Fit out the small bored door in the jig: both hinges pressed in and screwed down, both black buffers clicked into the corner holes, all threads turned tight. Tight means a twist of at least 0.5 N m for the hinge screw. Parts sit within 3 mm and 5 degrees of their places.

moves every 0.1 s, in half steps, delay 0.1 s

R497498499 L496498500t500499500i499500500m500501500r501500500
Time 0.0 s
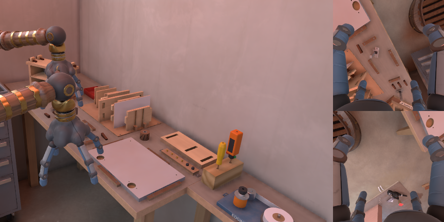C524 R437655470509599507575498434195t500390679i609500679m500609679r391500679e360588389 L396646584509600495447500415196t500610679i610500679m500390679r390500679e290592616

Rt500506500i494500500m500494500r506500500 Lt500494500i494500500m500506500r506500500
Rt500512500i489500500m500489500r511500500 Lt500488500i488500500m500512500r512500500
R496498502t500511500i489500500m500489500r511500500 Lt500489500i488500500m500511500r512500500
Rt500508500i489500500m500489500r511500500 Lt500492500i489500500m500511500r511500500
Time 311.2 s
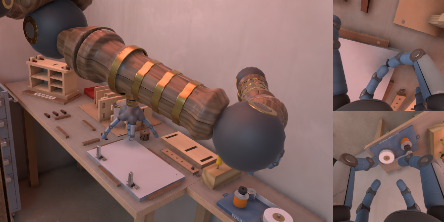C524 R584632464529595509551477583070t500455679i545500679m500545679r455500679e534555357 L474696596500600499480501598007t500513663i631500668m500487663r368500668e392563614

L497504499
L497504499
L497506499
L497506499
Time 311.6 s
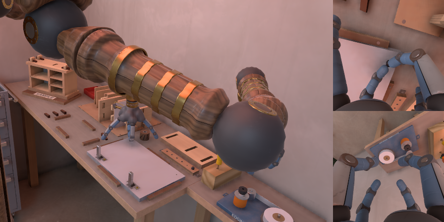C524 R584632464529595509551477583070t500455679i545500679m500545679r455500679e534555357 L474697595500600499480501598007t500513663i631500668m500487663r368500668e392564614

L497504499
hold
hold
hold
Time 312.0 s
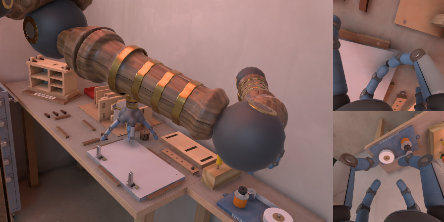C524 R584632464529595509551477583070t500455679i545500679m500545679r455500679e534555357 L474699595500600499480501598006t500513663i631500668m500487663r368500668e392565614

Lt500498499m500501499
Lt500500499m500500501
Lt500501500m500499500
Lt500502500m500498500
Lt500503500i501500499m500497499r499500499
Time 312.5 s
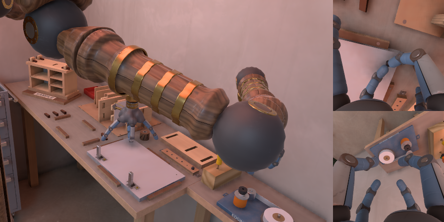C524 R584632464529595509551477583070t500455679i545500679m500545679r455500679e534555357 L474699595500600500480501598007t500513663i631500668m500487664r368500668e392565614

Li507500495m500497500r493500495
L496500502i510500493r491500493
Li509500493m500499500r491500494
L497498499i508500494r494500495
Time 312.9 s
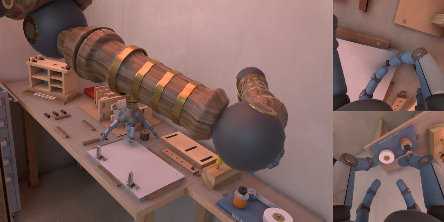C524 R584632463529595509551477583070t500455679i545500679m500545679r455500679e534555357 L474699595500600500480501598012t500516663i635500666m500484663r364500665e392565614

L497494499r496500497
L498490501
L498490501i501500499r495500496
L497494499r496500496
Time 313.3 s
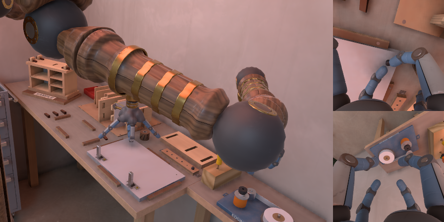C524 R584632464529595509551477583070t500455679i545500679m500545679r455500679e534555357 L474698596500600500480500598013t500516663i646500658m500484663r358500661e392564614

Lr498500498
hold
hold
L497498499t500495500m500505500
hold
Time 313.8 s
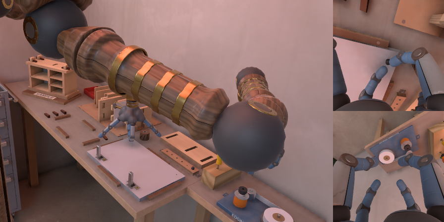C524 R584632464529595509551477583070t500455679i545500679m500545679r455500679e534555357 L474697595500600500480501598013t500516663i646500657m500484663r354500657e392564614

Lt500494500m500505500
Lt500495500m500506500
L496500500t500495500m500506500
Lt500499499i499500501m500502498
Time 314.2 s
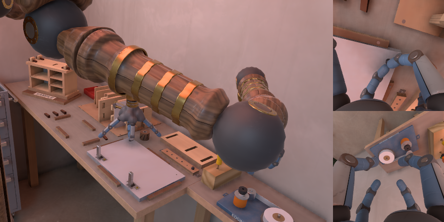C524 R584632464529595509551477583070t500455679i545500679m500545679r455500679e534555357 L474697595500600500480501598000t500509663i646500657m500490664r354500657e392564614

L497502499t500498498i496500503m500503497r504500503
L497504499t500497498i495500504m500503497r506500505
L497508499i494500505r506500505
L498510501i495500504r505500504
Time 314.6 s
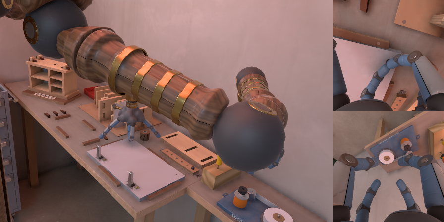C524 R584632464529595509551477583070t500455679i545500679m500545679r455500679e534555357 L474698595500600499480501598000t500508663i642500660m500491663r358500660e392564614

L498510501
L496514500
L496518500r502500501e515510494
L496522500501500502500i499500501e514512492
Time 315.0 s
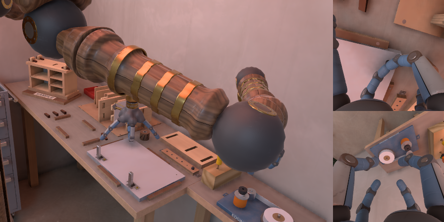C524 R584632463529595509551477583070t500455679i545500679m500545679r455500679e534555357 L474699596501600500480500598000t500506661i638500664m501492661r362500664e392565613

L496524500e511518491
L495526498e507520492
L495526498e505518493
hold
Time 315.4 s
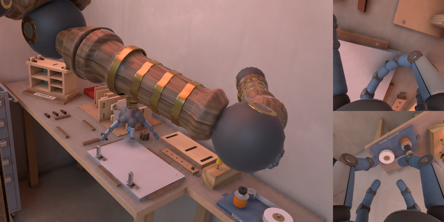C524 R584632463529595509551477583070t500455679i545500679m500545679r455500679e534555357 L474699596500600500480500598000t500506660i637500665m501492660r364500665e393565613

hold
L495516498t500501503i501500499m499502502r499500500
L495506498t500507503i504500497m499496503r495500497
L495494498t500513503i508500494m499489503r492500494
L496482497t500515503i508500493m499486503r493500494
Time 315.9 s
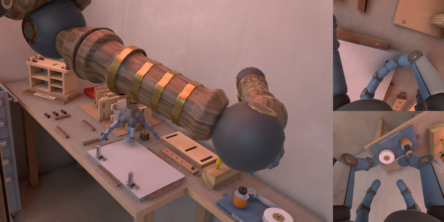C524 R584632464529595509551477583070t500455679i545500679m500545679r455500679e534555357 L474699596500600500480500598000t500507660i638500664m501492660r361500664e393565613

R495496498 L498470496499498498500m500489502
L505460493501496497500
L523454480504488491500t500501500i501500499e505476504
L545452466506478483500e510482501
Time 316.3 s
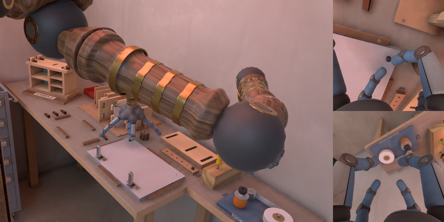C524 R584632464529595509551477583070t500455679i545500679m500545679r455500679e534555357 L475694595501600500478500598024t500522663i646500658m500479663r355500658e392562615

L562458455508470473500e510502497
L572468449508466468500e505524493
L573478446505464468500
L574482443502462467500
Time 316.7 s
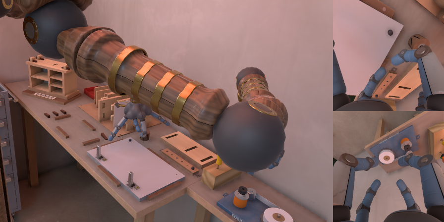C524 R584632463529595509551477583070t500455679i545500679m500545679r455500679e534555357 L489684586518598508458501591025t500522663i646500657m500478663r354500658e393561614

L578488443497458474500
L584492440490454482500
L588498440486454487500e563562449
L590502439484454491500e574552443
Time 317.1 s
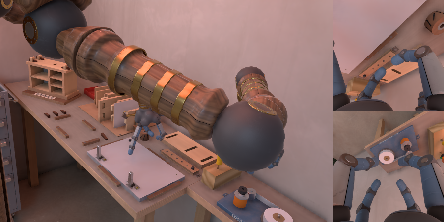C524 R584632464529595509551477583070t500455679i545500679m500545679r455500679e534555357 L507681573532594514432513572025t500522663i646500657m500478663r354500658e398576607

L589506442484454500500e588542436
L584510445482456508500e600530429
L578512448480462518500e606520419
L576514451480466522500e602530400
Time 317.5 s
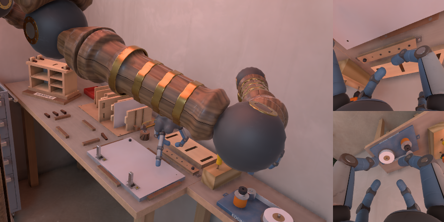C524 R584632464529595509551477583070t500455679i545500679m500545679r455500679e534555357 L528683560527596512411520541025t500522663i646500657m500478663r354500658e417585594

L565518457484470520500e594524398
L550524463490476519500
L544524469493480516500
L538528474493482513500
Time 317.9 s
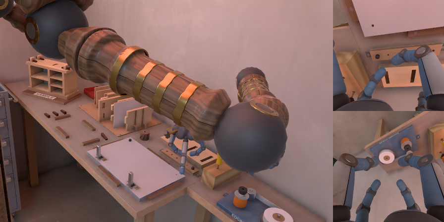C524 R584632464529595509551477583070t500455679i545500679m500545679r455500679e534555357 L542688550507600504402507517025t500522663i646500657m500478663r354500658e439589573

L528528480495486507500
L516520487499492503500
L504514495
L500508500
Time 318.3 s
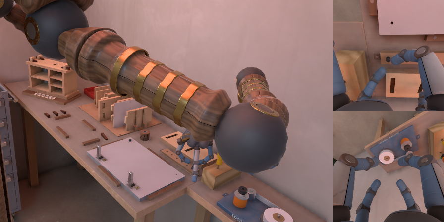C524 R584632463529595509551477583070t500455679i545500679m500545679r455500679e534555357 L549694545499600500400499506025t500522663i646500657m500478663r354500658e451588555

L496506502
L496504502
hold
L497498499500498500500
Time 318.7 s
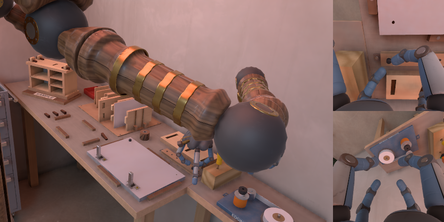C524 R584632464529595509551477583070t500455679i545500679m500545679r455500679e534555357 L549696545499600500400499506025t500522663i646500657m500478663r354500658e452588553

hold
hold
hold
hold
hold
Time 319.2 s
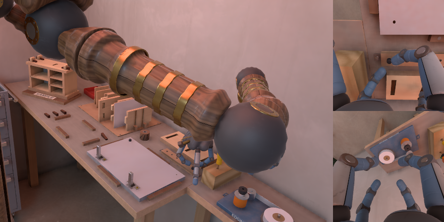C524 R584632463529595509551477583070t500455679i545500679m500545679r455500679e534555357 L550696545499600500400499505025t500522663i646500657m500478663r354500658e452588553

L493496499
hold
hold
L496500500
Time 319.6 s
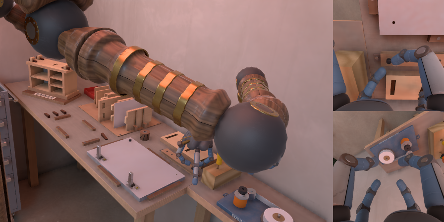C524 R584632464529595509551477583070t500455679i545500679m500545679r455500679e534555357 L549696545499600500400499505025t500522663i646500657m500478663r354500658e451588554

L496504502
L496508502
L496510502
L496510502
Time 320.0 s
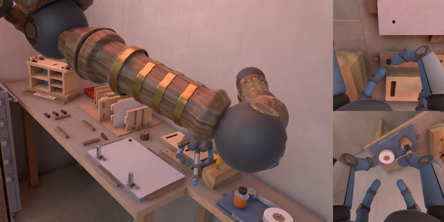C524 R584632464529595509551477583070t500455679i545500679m500545679r455500679e534555357 L550697546499600500400499505025t500522663i646500657m500478663r354500658e452589552

L496508500
L496506500
hold
hold
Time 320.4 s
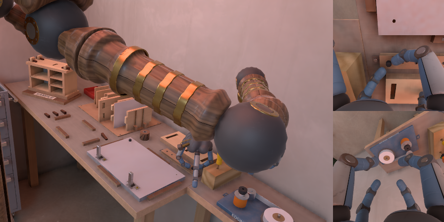C524 R584632464529595509551477583070t500455679i545500679m500545679r455500679e534555357 L550700546499600500400499505025t500522663i646500657m500478663r354500658e453589549

L494498501
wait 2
Lt500497500m500503500
Lt500495500m500505500
Lt500495500m500505500
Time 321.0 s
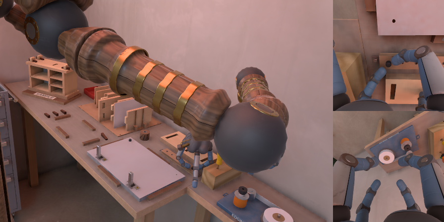C524 R584632464529595509551477583070t500455679i545500679m500545679r455500679e534555357 L550700546499600500400499505024t500521663i646500657m500478663r354500658e453589549

Lt500495500m500505500
Lt500495500m500506500
Lt500495500m500506500
Lt500495500m500506500
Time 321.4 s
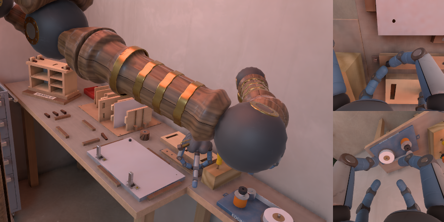C524 R584632464529595509551477583070t500455679i545500679m500545679r455500679e534555357 L550700546499600500400499505010t500514663i646500657m500485663r354500658e453589549

Lt500499499i499500501m500502498
L495498498t500498497i495500504m500504496r505500504
L495494498i494500505r507500506
L495488498i493500505m500503497r507500506
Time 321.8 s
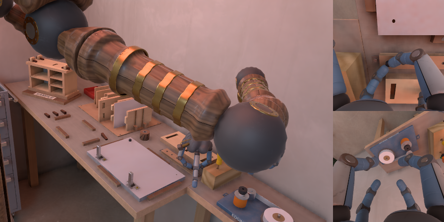C524 R584632464529595509551477583070t500455679i545500679m500545679r455500679e534555357 L550700546499600500400499505007t500513663i644500659m500487663r355500659e453589549

L496482500i494500505m500502498r507500505
L496478500i495500504r507500505
L493472499i496500503
L487468493i495500504r503500502
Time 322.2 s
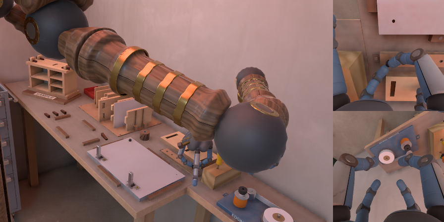C524 R584632464529595509551477583070t500455679i545500679m500545679r455500679e534555357 L550697546499600500400499505007t500513663i637500665m500487663r365500666e452589552

L471468480e478496539
L448472467e465506553
L437484460e457514546
L435496456e460520531
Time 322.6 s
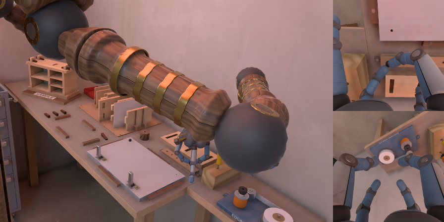C524 R584632464529595509551477583070t500455679i545500679m500545679r455500679e534555357 L544691542500600501400500505007t500513663i632500668m500487663r368500668e445589563

L444504460498500501500e470522516
L456512470e479520507
L472514481e490512499
L484512488
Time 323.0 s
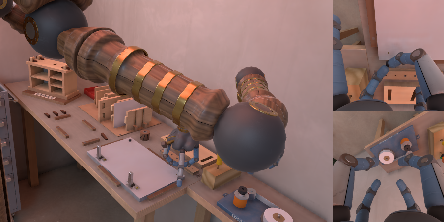C524 R584632464529595509551477583070t500455679i545500679m500545679r455500679e534555357 L533691534501600500400500505007t500513663i632500669m500487663r368500668e437594570

L491510496
L496510500
L496506502
L497502499
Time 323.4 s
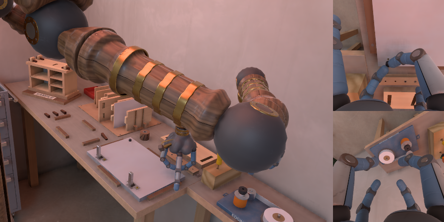C524 R584632464529595509551477583070t500455679i545500679m500545679r455500679e534555357 L530695532500600500400500505007t500513663i632500669m500487663r368500668e436595569

L497500499
hold
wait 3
L498500501
hold
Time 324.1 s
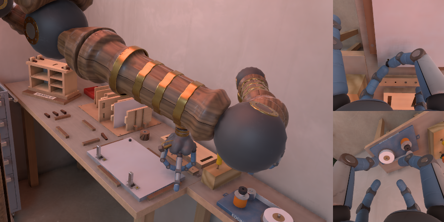C524 R584632464529595509551477583070t500455679i545500679m500545679r455500679e534555357 L530695532500600500400500505007t500513663i632500669m500487663r368500668e436596569

hold
hold
L498500501
L498504501
L497504499
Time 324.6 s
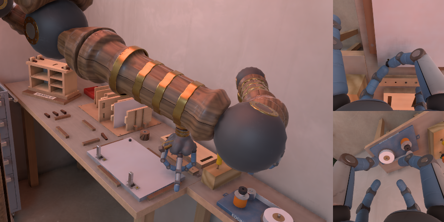C524 R584632464529595509551477583070t500455679i545500679m500545679r455500679e534555357 L531696532500600500400500505007t500513663i632500669m500487663r368500668e437596568

L497504499
L497504499
L497504499
L496502500
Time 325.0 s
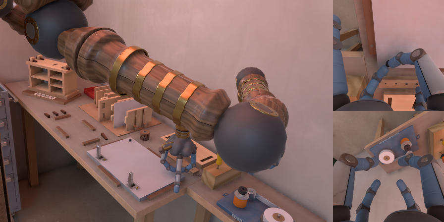C524 R584632464529595509551477583070t500455679i545500679m500545679r455500679e534555357 L531697532500600500400500505007t500513663i632500669m500487663r368500668e437596568

L496504500
L498504501
L498504501
hold
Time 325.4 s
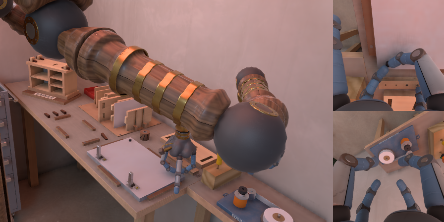C524 R584632464529595509551477583070t500455679i545500679m500545679r455500679e534555357 L531698532500600500400500505007t500513663i632500669m500487663r368500668e437597567

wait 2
Lt500499499m500501499
Lt500501500m500501500
Lm500499500
Lt500502500m500498500
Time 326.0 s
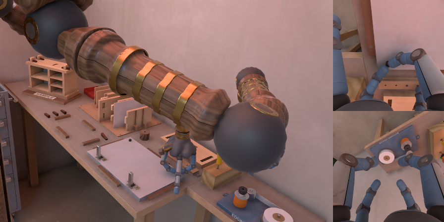C524 R584632464529595509551477583070t500455679i545500679m500545679r455500679e534555357 L531699532500600500400500505007t500513662i632500669m500487663r368500668e437597567

Lt500502500i505500496m500497500r495500497
Lt500502500i509500493r491500493
L497496499i511500492r490500492
L497492499i509500493r492500494
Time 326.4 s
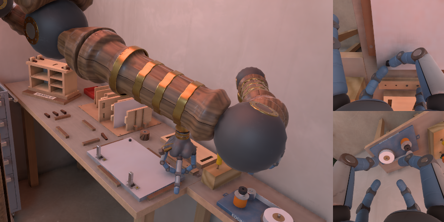C524 R584632464529595509551477583070t500455679i545500679m500545679r455500679e534555357 L531699532500600500400500505012t500515663i636500665m500484663r363500665e437597567

L496490500r495500496
L496490500i502500498r497500498
L497492499i502500498
Lr497500497
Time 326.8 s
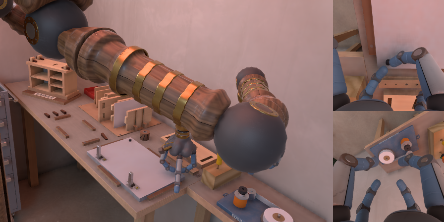C524 R584632464529595509551477583070t500455679i545500679m500545679r455500679e534555357 L531697532500600500400500505013t500516663i645500659m500484663r357500660e436597568

hold
hold
Lt500495500m500505500r498500498
hold
Lt500495500m500505500r497500497
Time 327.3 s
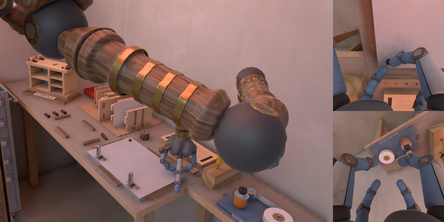C524 R584632464529595509551477583070t500455679i545500679m500545679r455500679e534555357 L531697532500600500400500505011t500515663i646500657m500485663r357500660e437596568

Lt500495500m500505500
L496500500t500496500m500505500
Lt500500499m500501499
L496502502t500499499i496500503m500503498r498500498
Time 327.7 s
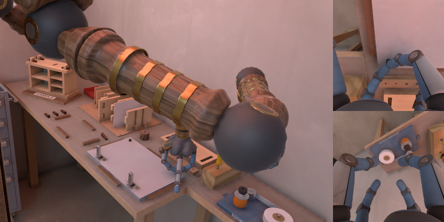C524 R584632464529595509551477583070t500455679i545500679m500545679r455500679e534555357 L531697532500600500400500505000t500508663i646500657m500491664r358500661e437596568

L498504501t500498499i494500505r499500499
L497506499i494500505r500500499
L497508499i495500504r500500499
L496510500r499500499
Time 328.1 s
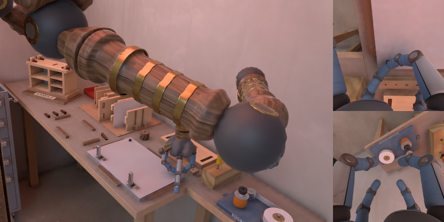C524 R584632464529595509551477583070t500455679i545500679m500545679r455500679e534555357 L531698532500600500400500505000t500508663i641500662m500492663r360500663e437597567

L496514500i497500502
L496518500
L496522500
L496524500
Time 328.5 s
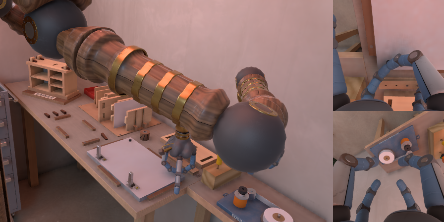C524 R584632463529595509551477583070t500455679i545500679m500545679r455500679e534555357 L531699532500600500400500505000t500507661i637500664m500492661r363500665e437597566

L496526500
hold
hold
L494516501t500500503r495500496
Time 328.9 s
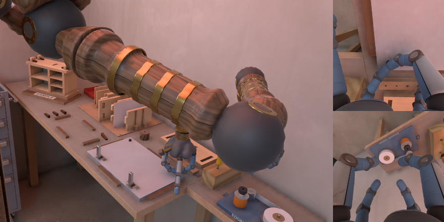C524 R584632463529595509551477583070t500455679i545500679m500545679r455500679e535555358 L531699532500600500400500505000t500508660i637500665m500492660r363500665e437597566

L494504501t500506506i502500499m500493507e503496501
L494494501t500521513i506500495m500476514r492500493
L496484500t500534516i508500493m500464516r495500496
L493472499501500497500t500535514i507500494m500467512r495500496
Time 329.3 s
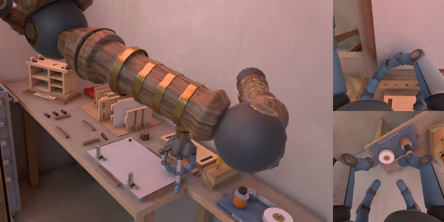C524 R585633464529595509551477583070t500455679i545500679m500545679r455500679e535555357 L531698532500600500400500505020t500519668i640500662m500480670r358500661e437597567

L491456500t500518505i504500497m500482505
L484438500501502490500i502500499m500494502
L477422499503500485500t500501500r498500498e464484552
L463414500503500480500e450484562
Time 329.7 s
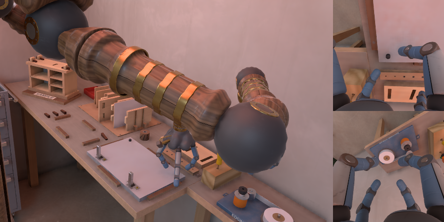C524 R584632464529595509551477583070t500455679i545500679m500545679r455500679e534555357 L529687532506600501400506506070t500545677i647500657m500455678r356500659e433595573

L453410498503500476500e436492563
L443416500504500475500r497500497e429498557
L436422499503500476500e428500551
L437438498503500480500
